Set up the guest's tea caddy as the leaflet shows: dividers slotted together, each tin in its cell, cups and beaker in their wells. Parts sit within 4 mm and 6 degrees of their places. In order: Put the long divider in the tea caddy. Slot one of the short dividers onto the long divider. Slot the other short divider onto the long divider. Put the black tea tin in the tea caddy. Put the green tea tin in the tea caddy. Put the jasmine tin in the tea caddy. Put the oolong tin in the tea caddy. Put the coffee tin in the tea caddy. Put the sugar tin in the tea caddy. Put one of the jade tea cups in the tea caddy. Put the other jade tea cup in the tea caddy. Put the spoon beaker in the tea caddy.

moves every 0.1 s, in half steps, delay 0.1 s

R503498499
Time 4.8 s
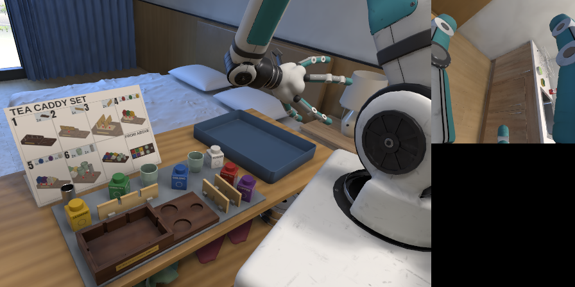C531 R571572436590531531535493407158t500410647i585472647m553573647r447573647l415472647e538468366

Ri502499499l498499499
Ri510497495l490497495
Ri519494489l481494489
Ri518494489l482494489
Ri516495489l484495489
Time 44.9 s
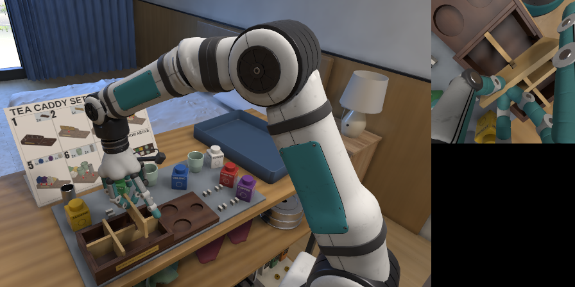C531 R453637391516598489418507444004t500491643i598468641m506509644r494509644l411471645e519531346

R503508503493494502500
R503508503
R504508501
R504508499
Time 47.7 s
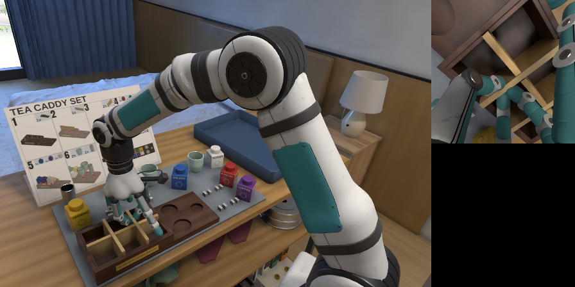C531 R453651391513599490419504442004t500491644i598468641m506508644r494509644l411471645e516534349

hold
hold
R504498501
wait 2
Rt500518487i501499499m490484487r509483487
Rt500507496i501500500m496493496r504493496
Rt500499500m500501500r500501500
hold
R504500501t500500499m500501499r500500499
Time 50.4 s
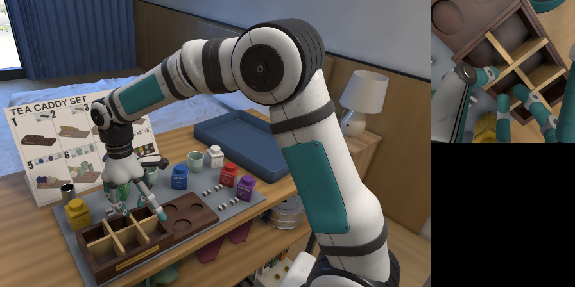C531 R453640391513599490419504442038t500472651i609465632m516522650r484522650l392465633e520531346

Rt500456493i482506510m527537493r473537493l517506510
Rl510503505
hold
hold
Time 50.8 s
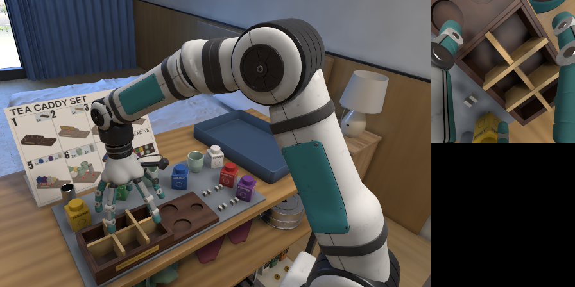C531 R453640391513599490419504442158t500412648i586472647m552571647r448571647l413472646e520531346

Rt500499499
R504498501t500502500i499500500m499499500r501499500l502501500
R508490507t500506500i495501500m497496500r503496500l505502500
R519484514502500501500t500509500i492502500m495494500r505494500l508502500
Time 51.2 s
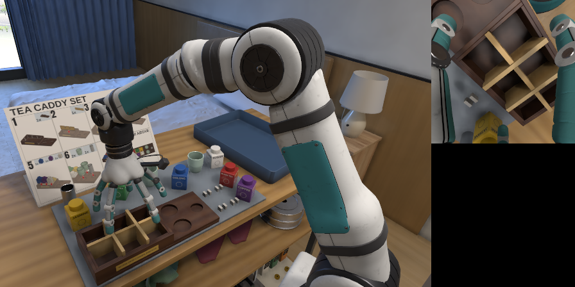C531 R454640391513599490419504442158t500411647i585472647m552572647r448571647l416473647e520530346

R540486533503500503500t500510500i490503500m494492500r506492500l509503500
R561494553503500503500t500509499i491503499m494492499r506492499l510503499
R574498565505502504500t500507499i491503499m494491499r506491499l510503499
R575498568505502504500t500506500i491503500m494491500r506491500l510503500
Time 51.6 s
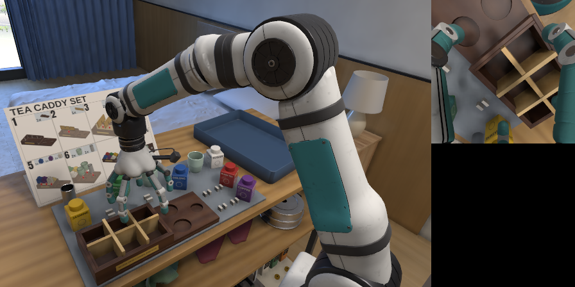C531 R461638398511599491419504442139t500422647i574476647m546563647r454563647l426476647e525529347

R577498568505502504500t500505500i490504500m494491500r506491500l510503500
R577498568505500504500t500506500i489504500m493491500r507491500l511504500
R578500566507500504500t500507500i489504500m493491500r507491500l511504500
R578500566507502504500t500508500i490503500m493491500r507491500l511504500
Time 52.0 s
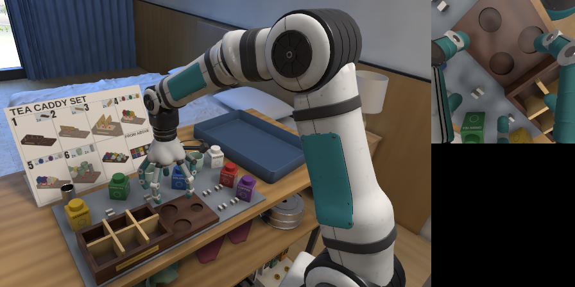C531 R480638415507600495418503443114t500431647i561480647m537551646r463551646l440480646e534526350

R577498568505502504500t500508500i490503500m493491500r507491500l511504500
R577498568505500504500t500509500i489503500m493490500r507490500l511504500
R577498568505500504500t500509500i489504500m493490500r507490500l511504500
R578498566505502504500t500509500i489504500m493490500r507490500l511503500
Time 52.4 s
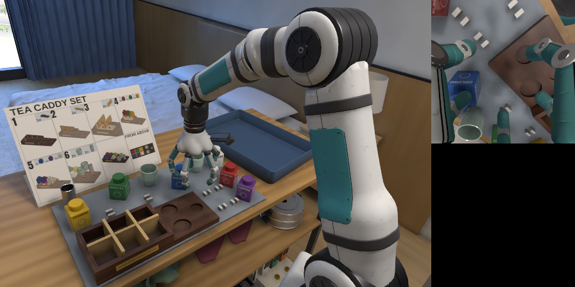C531 R494638428504600499418503443093t500440647i551483647m530542646r470542647l451484647e538526353

R575498568507502504500t500509500i489504500m493490500r507490500l512503500
R575498568507502504500t500510500i488504500m493490500r507490500l512503500
R574500565505502504500t500511500i489503500m497496500r503496500l505502500
R569500560505500504500t500511500i495502500m497496500r503496500l505502500
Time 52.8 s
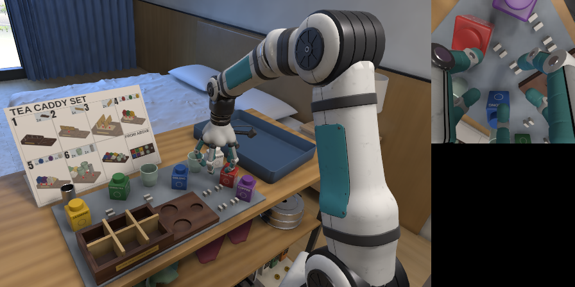C531 R510638444500600502417502445067t500451647i538488647m522530647r478530647l464488647e543528359

R550510541t500511500i496501500l503501500
R525518520504500501500t500504500i496501499m498497499r502497499l504501499
R509514505t500511496i482506493m489485493r511485493l518506493
R503504499t500502500i499500500m500499500r500499500l501500500
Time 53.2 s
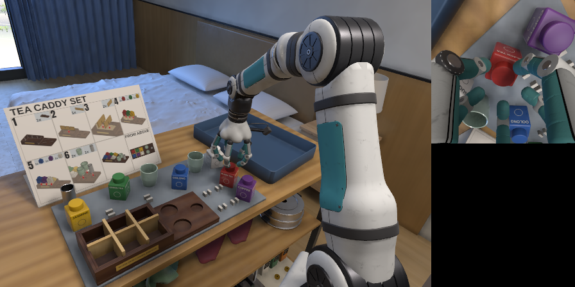C531 R521641453498600504417501444052t500463647i531490647m519527647r481526647l469490647e546530364

Rt500501500i501500500m500500501r500500501l500500501
Rt500500502i509497503m505507503r495507503l492498503
hold
Ri503499501
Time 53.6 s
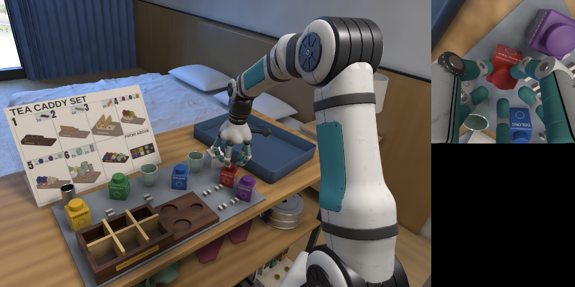C531 R521642453498600505417501445046t500467646i529491646m518524646r482524646l472491646e546530364

R501498496
R499498496
hold
hold
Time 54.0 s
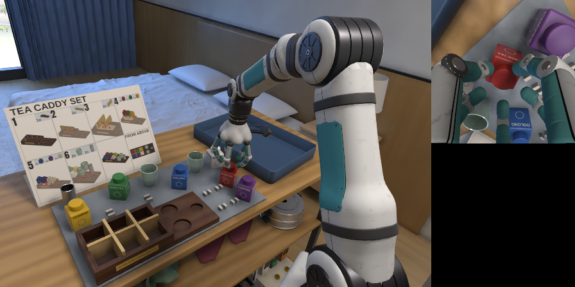C531 R521642453498600505417501445048t500468647i530490647m519526646r481526646l470491646e546530364

hold
R503508499
R503520499
R503524499
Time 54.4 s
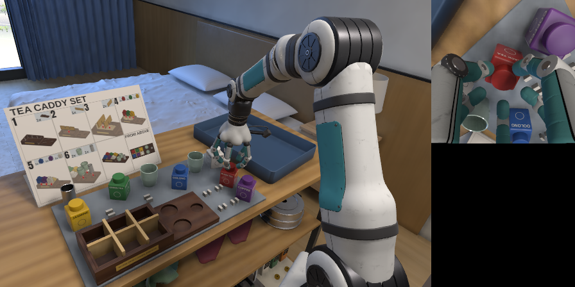C531 R521643453498600505417501445048t500468647i530490647m519526646r481526646l470491646e546530364

R501520498
R501510498
hold
hold
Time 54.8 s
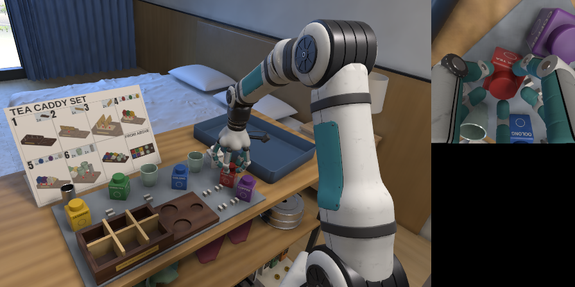C531 R521647453498600505417501445048t500468647i530490647m519526646r481526646l470491646e546531366

Rt500504500i497501500m498498500r502498500l503501500
Rt500507500i493502500m496495500r504495500l506502500
Rt500510500i490503500m494492500r506492500l509503500
Rt500511500i489504500m493491500r507491500l511503500
Rt500505500i495502500m496494500r504494500l505501500
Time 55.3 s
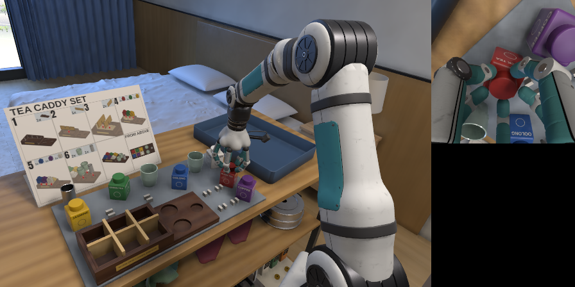C531 R521647453498600505417501445037t500475647i525492647m516522647r484522647l474492647e546531366

Rt500502499i498501499m499499499r501498499l502500499
Rt500513492i482506489m490485490r511485490l517505490
Rt500524485i469510478m482474479r519474479l530510479
Rt500529480i463512470m477468471r523468470l537512471
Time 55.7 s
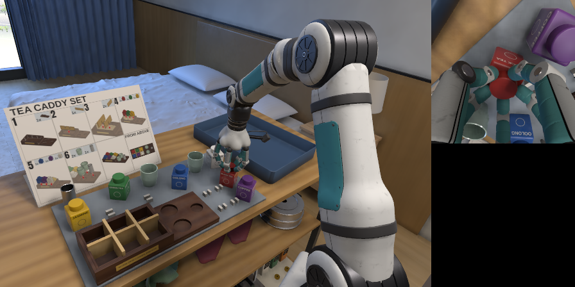C531 R521647453498600505417501445031t500478647i522493647m514519647r486519647l478493647e546531366

Rt500530479i462512468m476467468r524467467l538512469
Ri461512468
hold
Rl538512469
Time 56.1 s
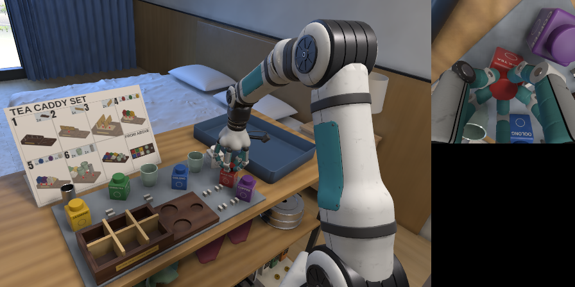C531 R521647453498600505417501445028t500479646i520494646m513519646r486518646l479493646e546531366

R503490499
R501476498
R495454494500502500500
R489430488
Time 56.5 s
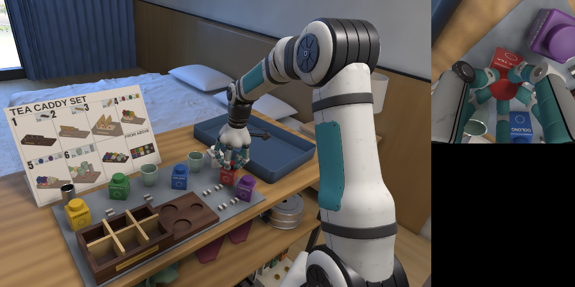C531 R521643453498600505417501445028t500479646i520494646m513519646r486518646l479493646e546531365

R474422475500504500500
R453432456498508499500
R436454442498510499500
R429476434500512500500i462511469m477466468r525467467l537513469
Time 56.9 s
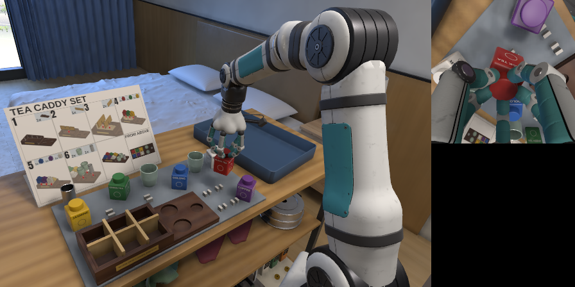C531 R513629446499600505414502449028t500479646i520494646m513519646r486518646l479493646e546526357

R425490430500512500500
R424496430498512499500
R423498432497512501500
R423498432499512502500
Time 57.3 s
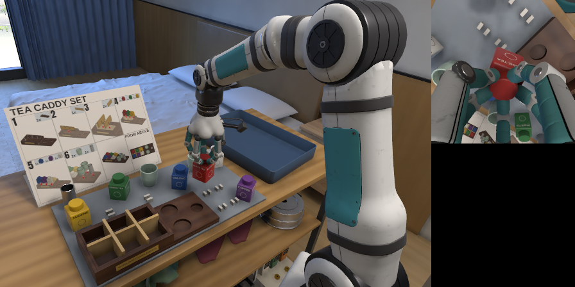C531 R496627431500600505410502457028t500479646i520494646m513519646r487518646l479494645e543523348

R425498432499512502500
R425498430499512502500
R425498430499512502500
R425498432498512499500
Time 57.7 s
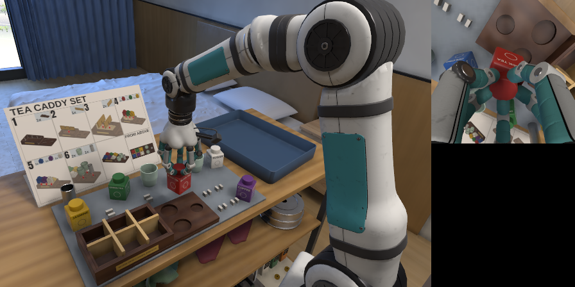C531 R477627414500600505406502467028t500479646i520494646m513519646r487518646l479494645e539522342

R425498432498514499500
R423500432499512502500
R425498432499512502500
R425496432499512502500
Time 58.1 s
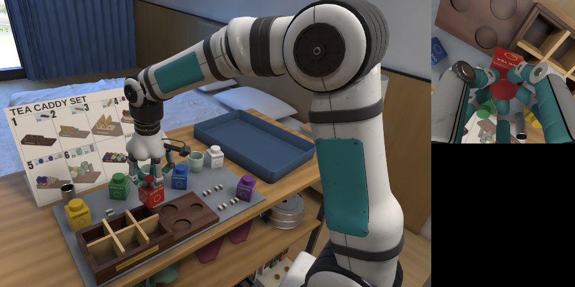C531 R460627400501600505403502476028t500479646i520494646m513519646r487518646l479494645e533523339

R425498432497512501500
R425498432497512501500
R426498435499512502500
R432498437499512502500
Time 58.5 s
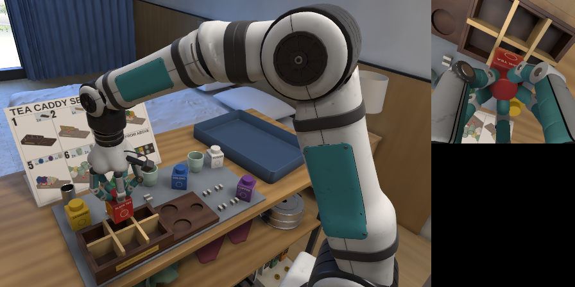C531 R443627385501600504401502485028t500479646i520494646m513519646r487518646l479494645e525526337

R447502450499510502500
R469512471
R488514490
hold
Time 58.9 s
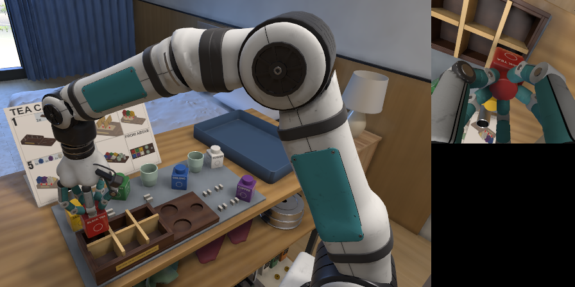C531 R434629377501600504401502490028t500479646i520494646m513519646r487518646l479494645e521527337

hold
hold
hold
hold
R506498502
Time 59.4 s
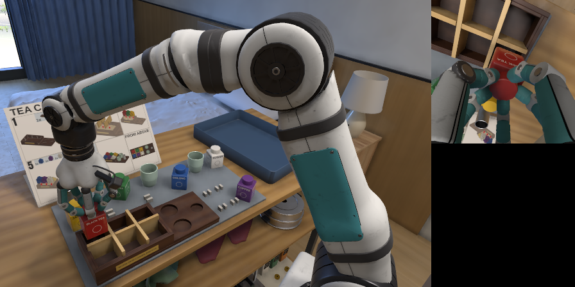C531 R434630377501600504401501490028t500479646i520494646m513519646r487518646l479494645e520528337

Ri462510470l537513470
hold
hold
R502502501
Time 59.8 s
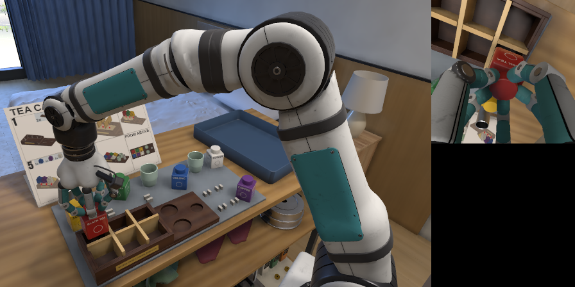C531 R435630377501600504401501490028t500479646i520494646m513518646r487518646l479494645e520528337

R503508499499500502500
R503514499
R504518501
R504530501
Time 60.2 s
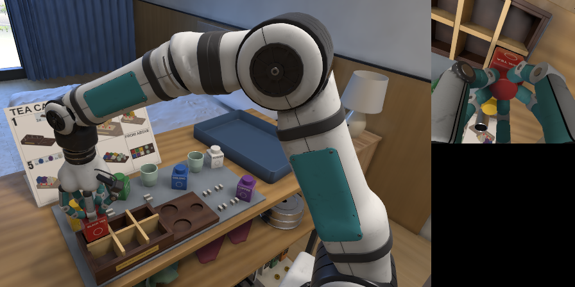C531 R434632377500600504401500490028t500479646i520494646m513518646r487518646l479494645e520528337

R504540499
R503542499
R502536501
R502526501
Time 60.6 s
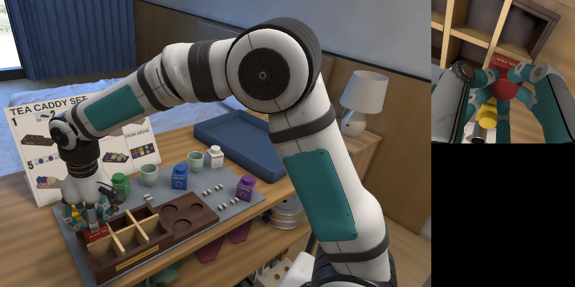C531 R435641377500600504401500490028t500479646i520494646m513518646r487518646l479494645e517530338

R502516501
R504506499
R504500499
hold
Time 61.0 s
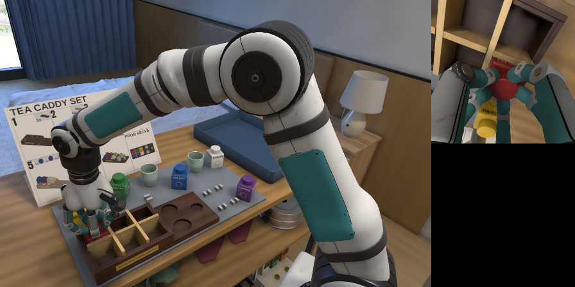C531 R435644377500600504401500490028t500479646i520493646m513518646r487518646l479494645e516531339

hold
R502498501t500516492i478506488m487480487r515481486l521508488
Rt500499500i499500500m500499500r500499500l501500500
Ri501500500m500501500r500501500l499500500
hold
Rt500500499i500500499m500500499r500500499l500500499
Rm500500499r500500499l500500499
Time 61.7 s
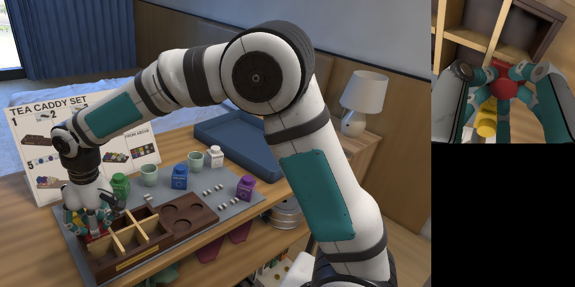C531 R435644377500600504401500490033t500476646i523493646m515521646r486521646l477493646e515531339

Rt500495499i503499499m502503499r497503499l496499499
Rt500491500i508497500m505507500r495507500l492497500
Ri509497500l491497501
Ri506498501m503503501r497503501l495498501
Ri502499501
